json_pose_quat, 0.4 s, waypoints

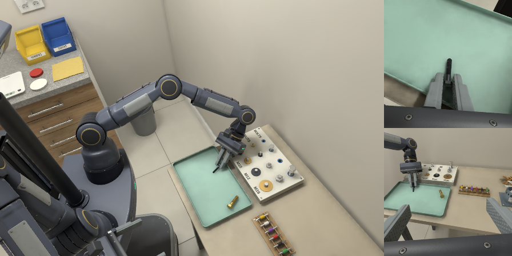R 296 -269 263, 80 49 -34, 54 -84 6, 110. L 530 101 21, -54 -46 -71, -66 75 0, 13. Base. Camera 471 -577 1023, -3 66 -75, 99 -8 -11
{"right": {"position": [0.296, -0.269, 0.263], "rotation": [0.138, -0.780, -0.249, -0.557], "gripper": 0.110}, "left": {"position": [0.530, 0.101, 0.021], "rotation": [0.360, 0.325, -0.865, 0.133], "gripper": 0.013}, "base": [0.000, 0.000, 0.000]}

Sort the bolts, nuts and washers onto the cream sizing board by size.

{"right": {"rotation": [0.138, -0.780, -0.250, -0.557]}, "left": {"position": [0.551, 0.110, 0.062], "rotation": [0.286, 0.286, -0.906, 0.126], "gripper": 0.000}}
